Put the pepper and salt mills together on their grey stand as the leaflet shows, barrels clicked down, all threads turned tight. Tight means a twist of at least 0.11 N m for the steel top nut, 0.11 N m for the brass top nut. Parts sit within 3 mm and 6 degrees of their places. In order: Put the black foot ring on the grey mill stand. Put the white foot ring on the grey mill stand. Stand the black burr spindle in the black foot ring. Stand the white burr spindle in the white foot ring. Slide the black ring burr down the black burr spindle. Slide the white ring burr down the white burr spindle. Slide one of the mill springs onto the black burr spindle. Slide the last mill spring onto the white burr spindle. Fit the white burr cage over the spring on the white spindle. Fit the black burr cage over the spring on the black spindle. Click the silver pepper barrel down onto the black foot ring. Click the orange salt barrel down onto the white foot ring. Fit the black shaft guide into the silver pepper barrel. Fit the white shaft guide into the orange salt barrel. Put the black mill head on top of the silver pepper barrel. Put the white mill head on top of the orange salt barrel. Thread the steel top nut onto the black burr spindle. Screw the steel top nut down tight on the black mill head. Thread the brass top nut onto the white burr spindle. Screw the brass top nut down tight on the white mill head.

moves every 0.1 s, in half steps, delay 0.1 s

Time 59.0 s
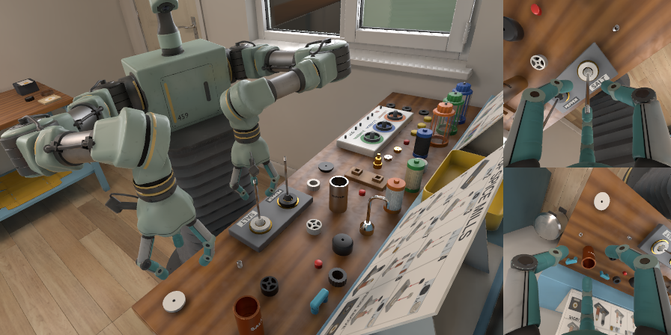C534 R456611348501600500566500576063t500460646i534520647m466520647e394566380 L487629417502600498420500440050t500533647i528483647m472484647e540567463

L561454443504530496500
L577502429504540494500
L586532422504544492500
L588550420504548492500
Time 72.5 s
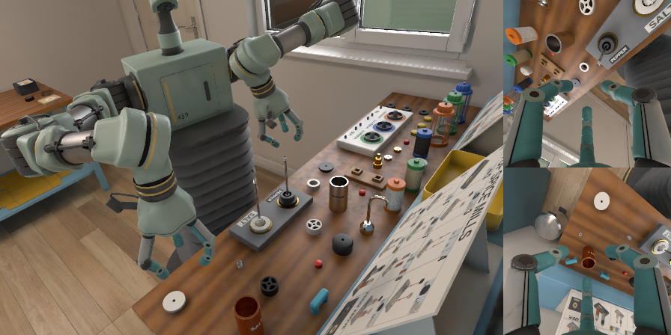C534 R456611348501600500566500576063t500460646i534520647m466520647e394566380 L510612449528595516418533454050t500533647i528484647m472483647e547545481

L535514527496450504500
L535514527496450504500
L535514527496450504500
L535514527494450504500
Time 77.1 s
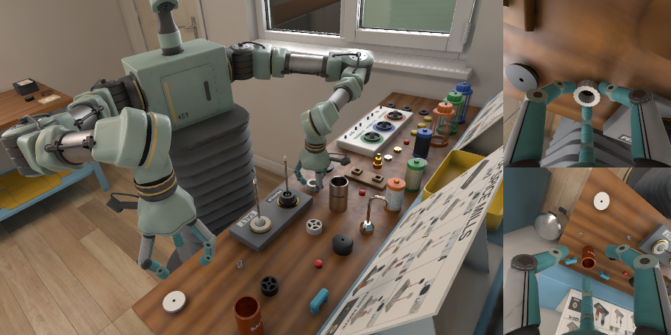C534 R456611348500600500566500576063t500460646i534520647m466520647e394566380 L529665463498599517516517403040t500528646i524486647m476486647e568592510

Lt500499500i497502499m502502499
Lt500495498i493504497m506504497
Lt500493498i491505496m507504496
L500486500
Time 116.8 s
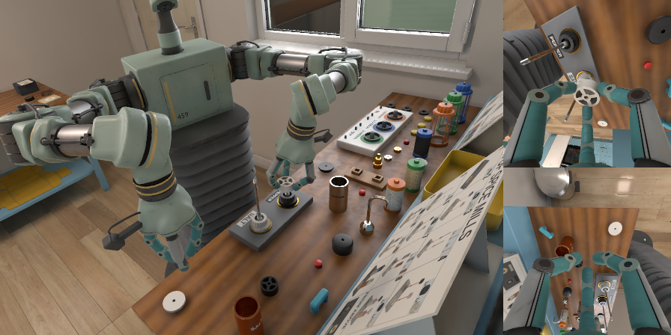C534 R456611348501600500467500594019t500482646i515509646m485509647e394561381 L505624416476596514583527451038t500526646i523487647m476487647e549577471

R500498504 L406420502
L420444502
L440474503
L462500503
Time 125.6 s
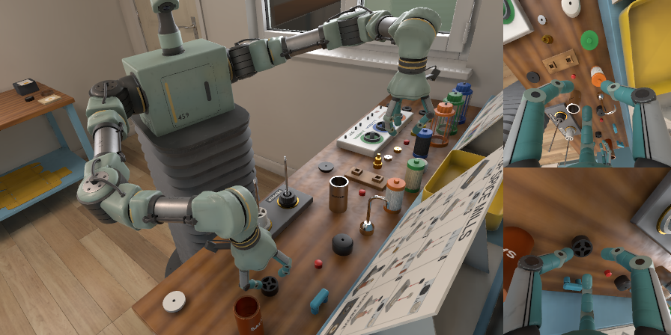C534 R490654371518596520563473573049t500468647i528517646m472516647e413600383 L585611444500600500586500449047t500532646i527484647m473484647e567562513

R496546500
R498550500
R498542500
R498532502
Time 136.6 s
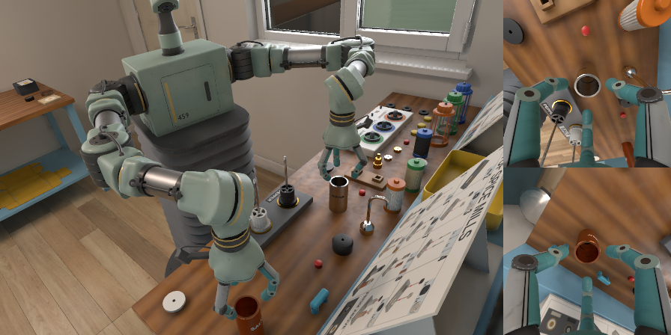C534 R481637345500600500551500586063t500460647i535520646m466520647e422579385 L544637437500600500586500448064t500540646i535480647m465480647e567580504

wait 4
L496496500
R496496504
hold
hold
hold
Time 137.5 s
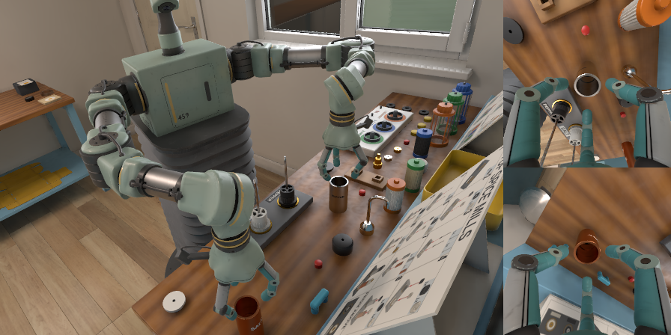C534 R481637345500600500551500586063t500460647i535520646m466520647e422579385 L544637437500600500586500448064t500540646i535480647m465480647e567580504

L496516500
L496534498
L496548500500500498500
L498550500
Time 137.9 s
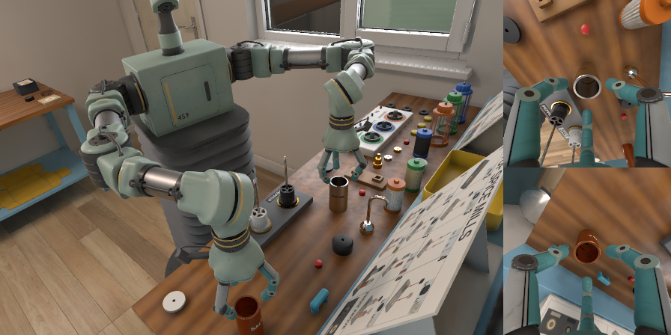C534 R481637345500600500551500586063t500460647i535520646m466520647e422579385 L543640437500600500586500448064t500540646i535480647m465480647e567581503

R498498504 L498542502
L498534502
hold
L498508502
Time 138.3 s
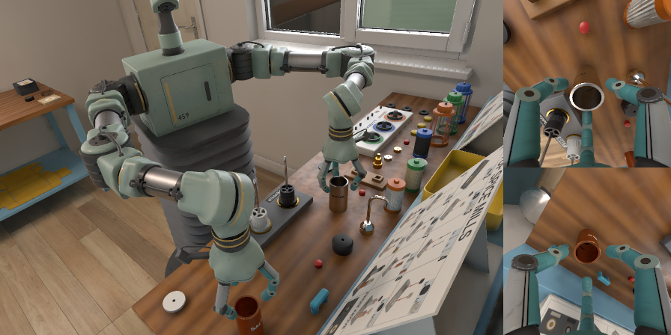C534 R481637345500600500551500586063t500460647i535520646m466520647e422579385 L543647437500600500586500448064t500540646i535480647m465480647e567585503

hold
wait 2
Lt500495500i495503500m505502500
hold
Lt500495500i495503500m505503500
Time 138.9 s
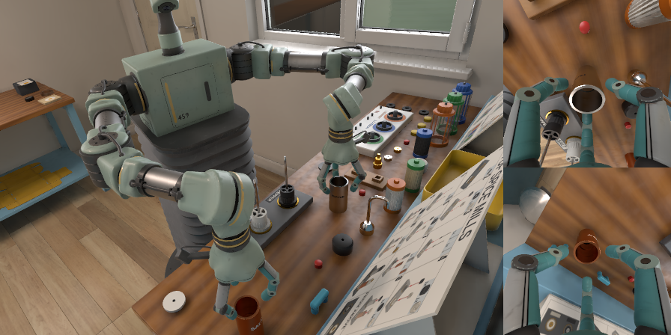C534 R481637345500600500551500586063t500460647i535520646m466520647e422579385 L543648437501600500586499448062t500539646i534480647m466481647e567586503

Lt500495500i495503500m505503500
Lt500495500i495503500m505503500
Lt500495500i495503500m505503500
Lt500498500i496502499m504502499
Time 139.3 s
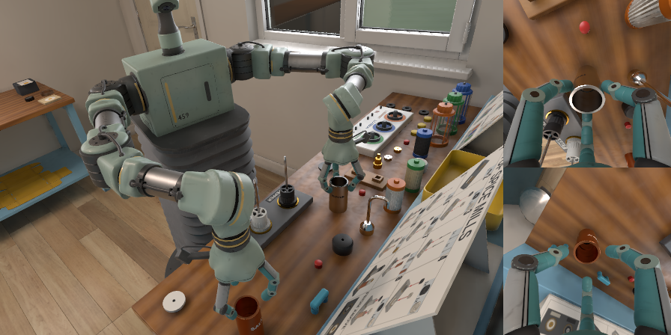C534 R481637345500600500551500586063t500460647i535520646m466520647e422579385 L543648437501600500586499448049t500533647i528484647m472484647e567586503

Lt500492497i489507495m511506495
Lt500486495i482511492m518510492
Lt500484494i480512491m520511491
L498486500
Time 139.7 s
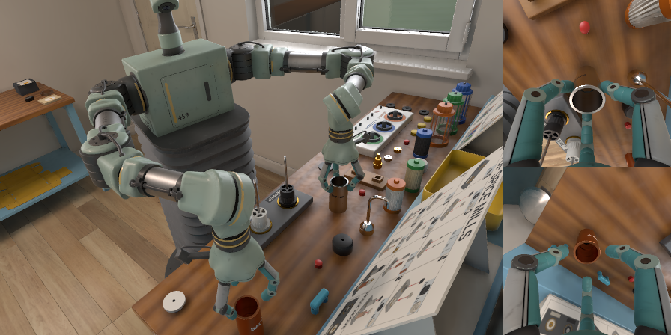C534 R481637345500600500551500586063t500460647i535520646m466520647e422579385 L543648437501600500586500449046t500531646i527485647m474485646e567586503

L496466502m519511492
L490436502
L478408504
L464388503
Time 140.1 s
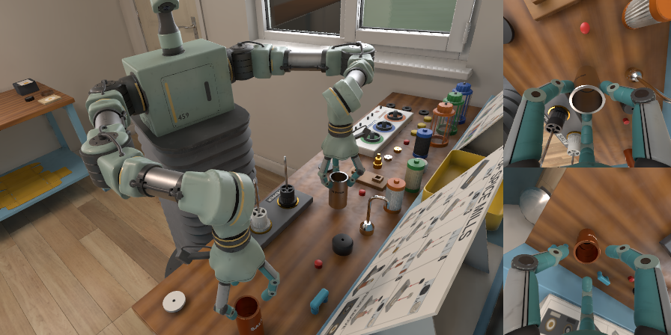C534 R481637345500600500551500586063t500460647i535520646m466520647e422579385 L543642437501600500586499449046t500531646i527485647m474484646e567584503

L450378505
L440376507
L432378509
L426382509
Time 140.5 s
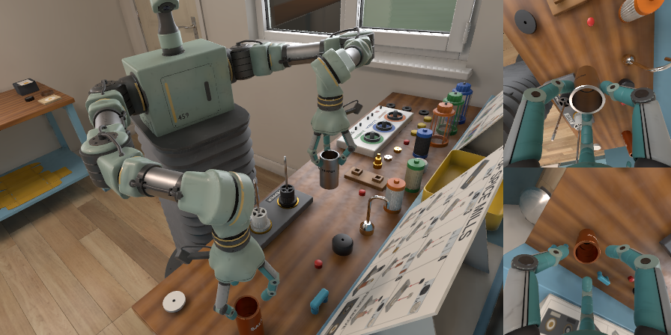C534 R481637345500600500551500586063t500460647i535520646m466520647e422579385 L535623437501600500586499449046t500531646i527485647m474484646e566573501

L420384510
L416388510i480510492m519512492
L412390510
L412406510
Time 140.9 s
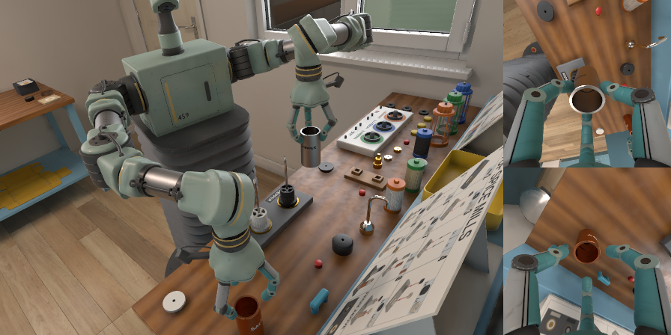C534 R481637345500600500551500586063t500460647i535520646m466520647e422579385 L523605439501600500586499449046t500531646i527485647m473485646e562562496

L412426510
L426460511
L450496507
L474516505
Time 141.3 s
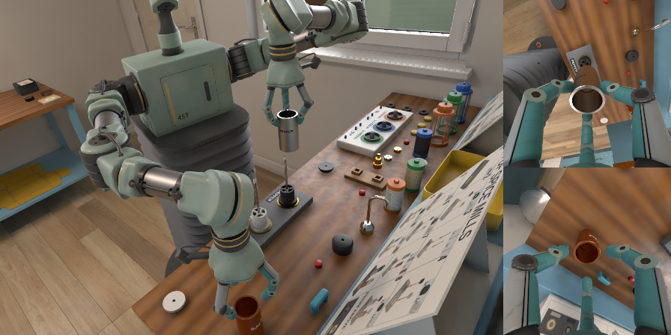C534 R480637345500600500551500586063t500460647i535520646m466520647e422579385 L509594440501600500586499448046t500531646i527484647m473485646e556553490

L490522504
L496516502
L498508502
hold
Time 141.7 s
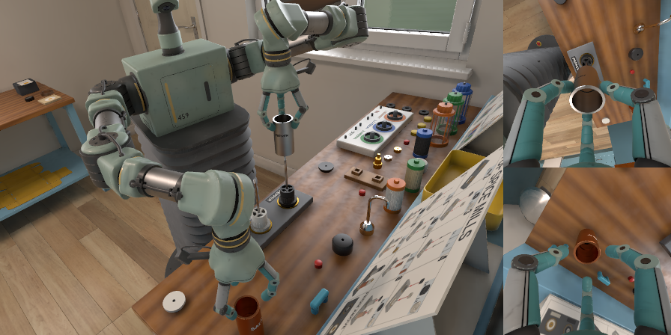C534 R481637345500600500551500586063t500460647i535520646m466520647e422579385 L508598440501600500586499448046t500531646i527484647m473485646e556555488

hold
hold
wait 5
L498522502
L498550502
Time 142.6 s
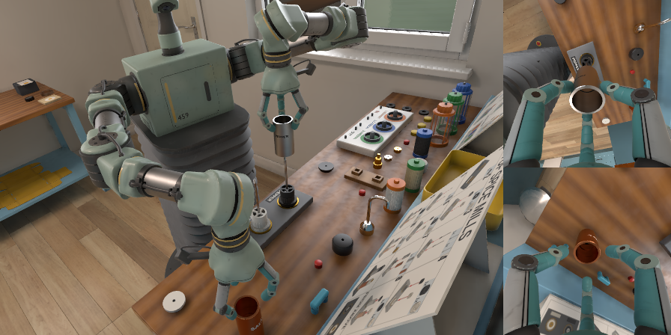C534 R481637345500600500551500586063t500460647i535520646m466520647e422579385 L508598440501600500586499448046t500531646i527484647m473485646e556556488

L498582502
L498600502
L498606504
L498602504
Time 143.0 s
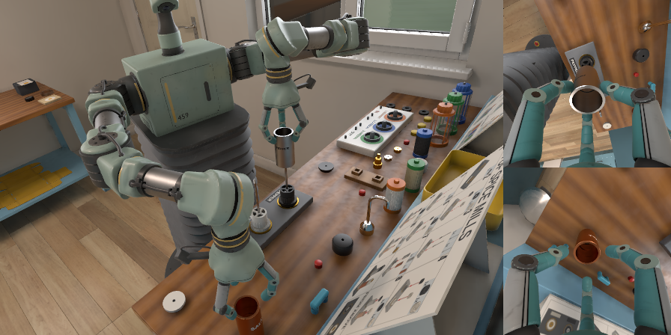C534 R481637345500600500551500586063t500460647i535520646m466520647e422579385 L508609440501600500586499449046t500531646i527484647m473485646e558563487

L498586504
L498572504
L498556502
L498544502
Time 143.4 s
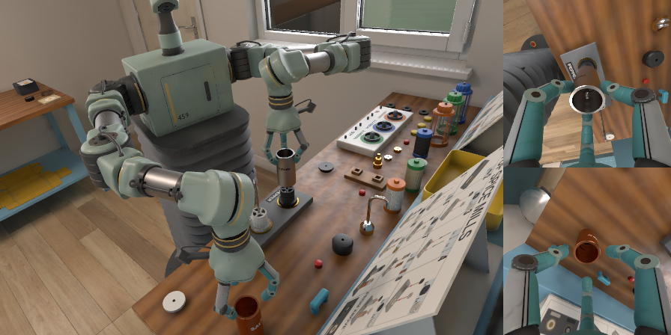C534 R481637345500600500551500586063t500460647i535520646m466520647e422579385 L508625441501600500586500449046t500531646i527484647m473485646e560574486

L498534502
L498530500
L498528500
L498530502
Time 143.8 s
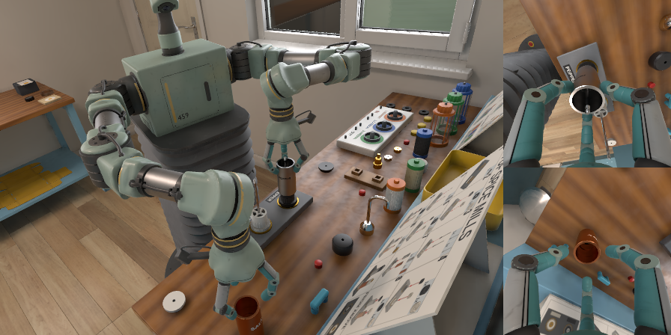C534 R481637345500600500551500586063t500460647i535520646m466520647e422579385 L507632441501600500586499448046t500531646i527484647m473485646e560579486

L498532502i481512492m519511492
L498530502
L498522502
hold
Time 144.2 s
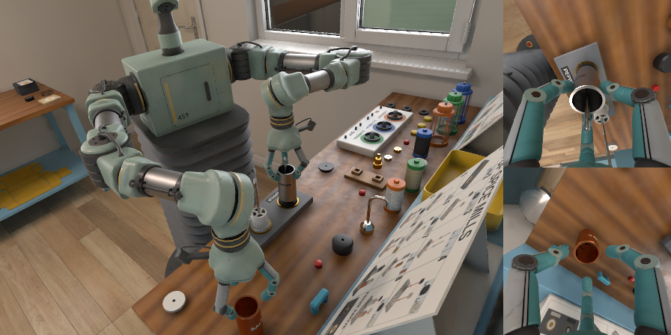C534 R481637345500600500551500586063t500460647i535520646m466520647e422579385 L507637440501600500586499448046t500531646i527485647m473485646e560582486

hold
hold
hold
hold
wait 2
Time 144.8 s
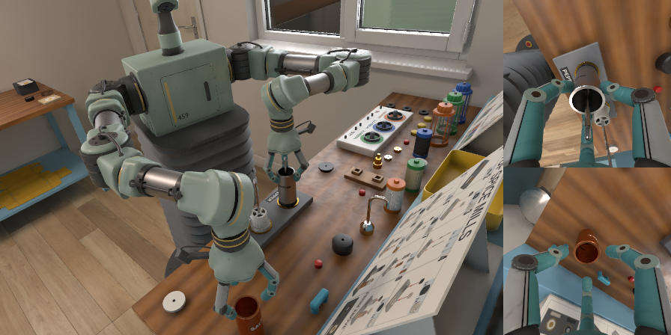C534 R481637345500600500551500586063t500460647i535520646m466520647e422579385 L507639440501600500586499449046t500531646i527485646m473485646e560583486

hold
L500502502t500475489i468518482m531518482
L500508502t500462478i456525465m544525465
L500514502t500460476i453526461m546527462
L498522502m546527461
L498528502t500462477
L498536502i454527462
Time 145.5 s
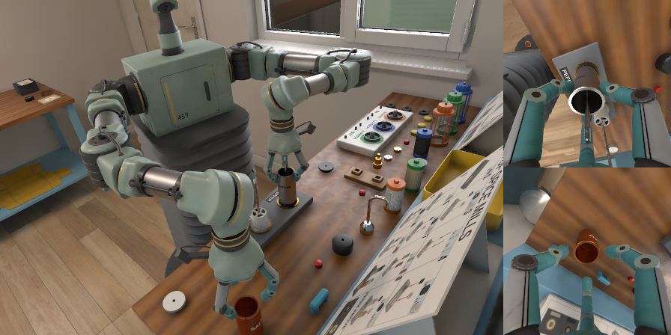C534 R480637345500600500551500586063t500460647i535520646m466520647e422579385 L507639440501600499586499449044t500529645i526485646m474484646e560584486

hold
hold
L500532502
hold
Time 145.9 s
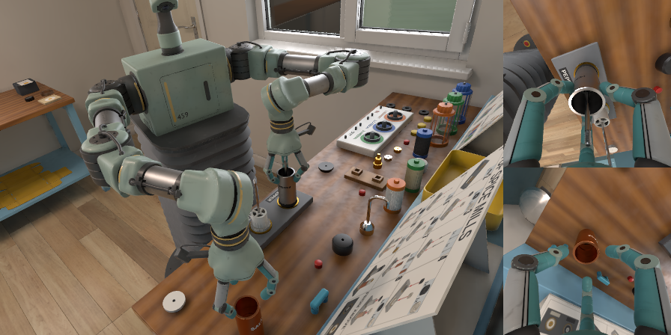C534 R480636345500600500551500586063t500460647i535520646m466520647e422579385 L507640440501600499586499449044t500529645i526485645m474484645e560584486

hold
L500516502t500466483i458524470m541525471
L498502504t500472487i463521477m536522478
L498494502t500477491i469518483m530519484
L498488502t500479493i472516486m527517487
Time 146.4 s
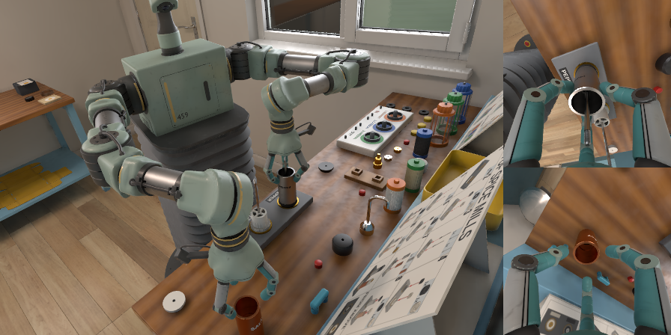C534 R480637345500600500551500586063t500460647i535520646m466520647e422579385 L507640440501600499586499449044t500530645i527485645m474484645e560584486

Lt500481493i474514487m525515488
L498490504t500482494i476513489m524514489
Lt500482494i477512490m523513490
Lt500483494i478511490m522512490
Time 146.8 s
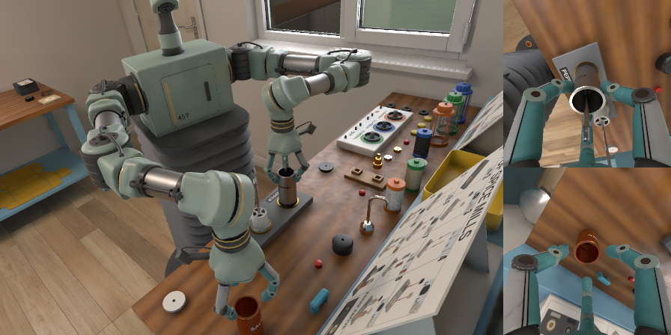C534 R481637345500600500551500586063t500460647i535520646m466520647e422579385 L507639440500600500586500449045t500531646i527486646m474485646e560584486

Lt500484494i479511491m521512491
hold
Li480511491m520511491
hold
Li480511492m520511492
Lt500485495
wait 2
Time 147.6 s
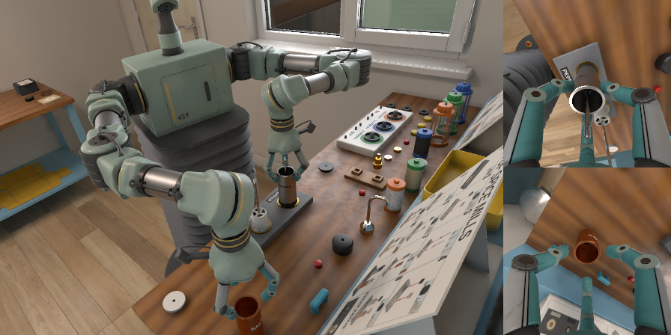C534 R481637345500600500551500586063t500460647i535520646m466520647e422579385 L507638440501600500586499449046t500531646i527485646m474484646e560583486

L498502502
L498504502
L498504502
hold
L498500502
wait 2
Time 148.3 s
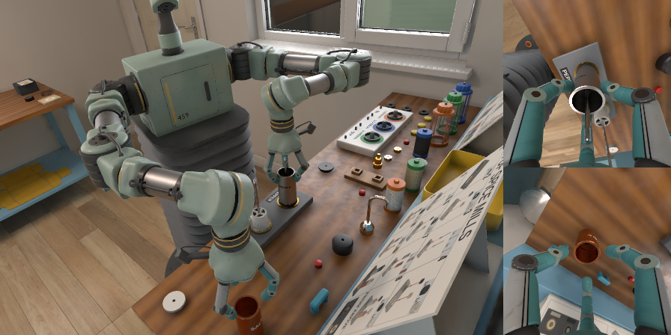C534 R481637345500600500551500586063t500460647i535520646m466520647e422579385 L507639440501600500586499449046t500531646i527485646m474484646e560584486

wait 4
R498516502 Lt500492498i490505497m510506497
R498534502 Lt500499500i499500500m501500500
R498548502 Lt500501500i501499500m499499500
R498550504 Lt500503500i502499500m498499500
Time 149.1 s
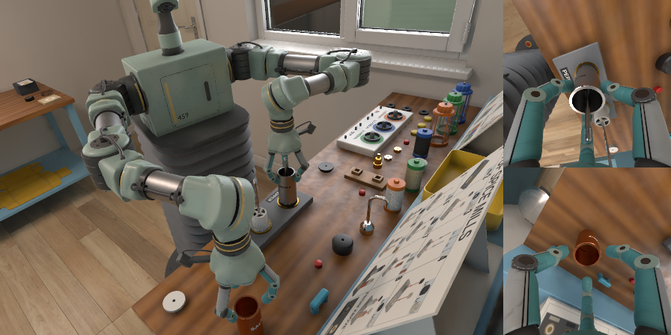C534 R481640345500600500551500586063t500460647i535520646m466520647e422580385 L507639440501600500586499449048t500532646i528485647m473484646e560584486

R498542504498500498500 Lt500504500i503498500m497498500
R498534504 Lt500506500i505497500m495497500
R496520502 Lt500504500i504497500m495498500
hold
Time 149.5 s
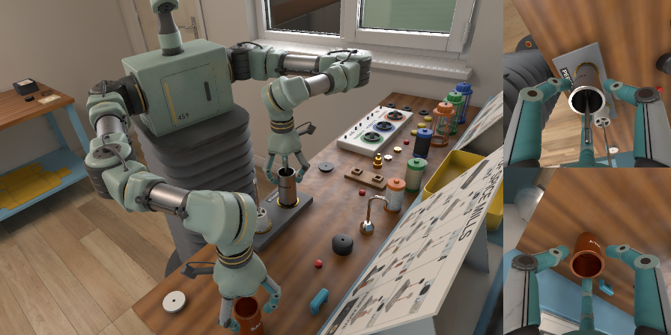C534 R481647345500600500551500586063t500460647i535520646m466520647e421585384 L507640440501600500586499449058t500538646i532482647m469481647e560584486

hold
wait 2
Rt500505500i496498500m505497500 Lt500501500i500499500
hold
Rt500505500i496498500m505497500
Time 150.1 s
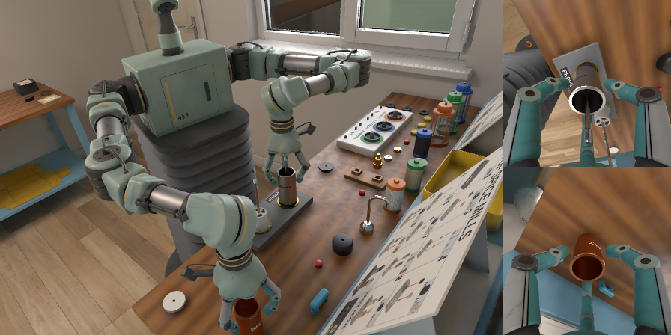C534 R481648345500600500551500586059t500463647i533519646m468518647e421586384 L507639440501600500586499448062t500539646i534481647m466481647e560584486

Rt500505500i496498500m505497500
Rt500505500i496498500m505497500
Rt500505500i496498500m501500500
Rt500501500i499500500m502499499
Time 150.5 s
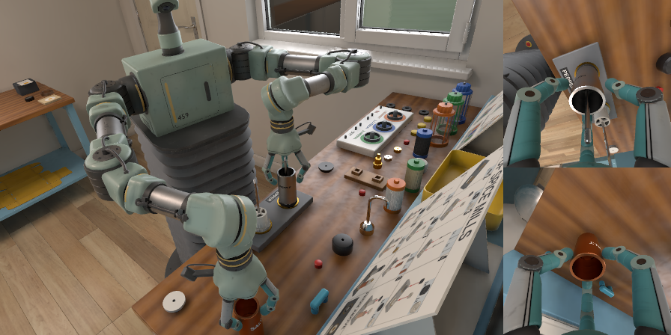C534 R481648345500600500551500586049t500468647i529517646m472516647e421586384 L507639440501600500586499448062t500539646i534480647m466481647e560584486

Rt500506498i493496498m509494497
Rt500512495i486491494m517490493
Rt500516494i480488492m521487491
R498484508 L500490502
R500464514 L500472502
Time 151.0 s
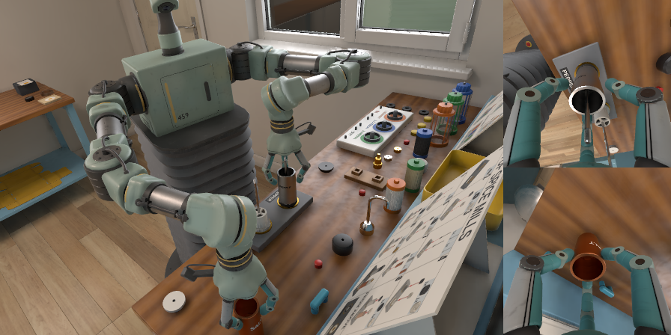C534 R481648345500600500551500586046t500470646i528516646m474516646e421586384 L507639440501600500586499448062t500539646i534480647m466481647e560584486

R499440536 L500444502
R503420566 L502412500
R504408592 L510390508
R504406610 L524380518
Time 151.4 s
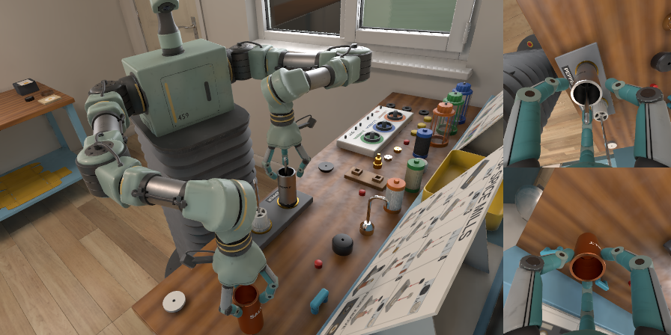C534 R481641349501600499551500586046t500470646i528516646m474515646e418582383 L508633440501600500586499449062t500539646i534480647m466481647e560579486

R506406618 L543400541
R506408620 L565442565
R508408622 L578492584
R508410622 L584534590
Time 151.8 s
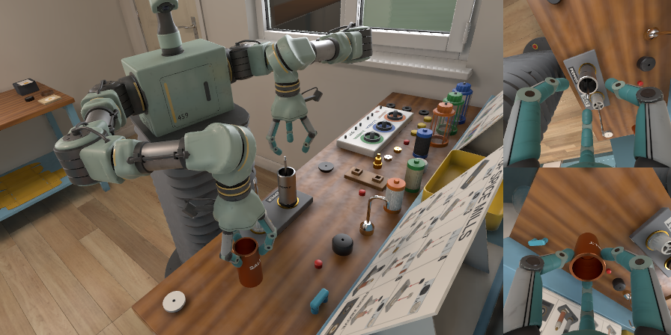C534 R482626367501600499551500586046t500470646i528516646m474515646e413573382 L514616445501600500586499448062t500539646i534480647m466481647e563568494

R508410622e518458512 L582558592
R506412622 L578570592
R506414622 L574574589
R506416624 L572576589
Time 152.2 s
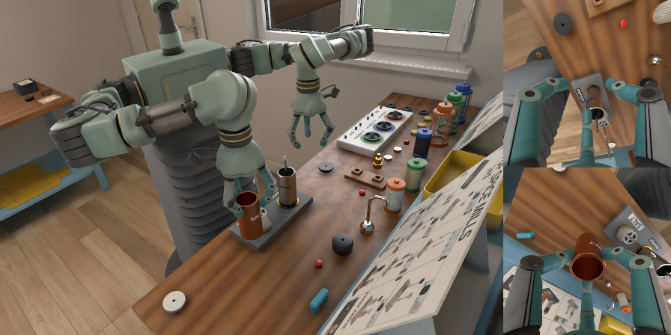C534 R484612386501600499551501586046t500470646i528516646m474515646e414566384 L528624459500600500586500449062t500539646i534480647m466481647e569573515

R506420622 L568580589
R504430618 L564584587
R504450602 L550590583
R500476580 L533596575
